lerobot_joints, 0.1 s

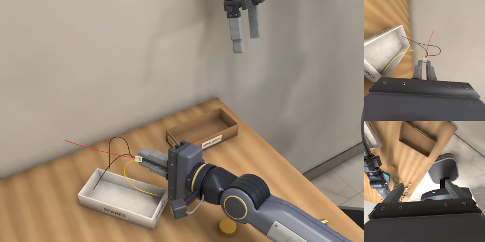R joints -21 42 -4 55 3 96 39, 523 -52 1047, -20 28 -94, -35 -92 -19, 110. L joints 53 88 83 87 57 -14 -86, 716 182 896, 86 -48 -16, 2 -29 96, 10. Torso joints 442. Camera 601 695 1458, 6 -75 -66, -100 -9 1
{"right_j1.pos": -20.8, "right_j2.pos": 41.5, "right_j3.pos": -4.0, "right_j4.pos": 54.7, "right_j5.pos": 2.9, "right_j6.pos": 96.0, "right_j7.pos": 38.8, "right_grip.pos": 100, "left_j1.pos": 53.4, "left_j2.pos": 88.3, "left_j3.pos": 83.1, "left_j4.pos": 86.7, "left_j5.pos": 57.1, "left_j6.pos": -13.9, "left_j7.pos": -85.7, "left_grip.pos": 9, "t1.pos": 441.7}

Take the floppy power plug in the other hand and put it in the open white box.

{"right_j1.pos": -20.8, "right_j2.pos": 41.5, "right_j3.pos": -4.0, "right_j4.pos": 54.7, "right_j5.pos": 2.9, "right_j6.pos": 96.0, "right_j7.pos": 38.8, "right_grip.pos": 100, "left_j1.pos": 54.3, "left_j2.pos": 87.3, "left_j3.pos": 81.0, "left_j4.pos": 87.5, "left_j5.pos": 61.8, "left_j6.pos": -13.5, "left_j7.pos": -85.6, "left_grip.pos": 0, "t1.pos": 441.5}
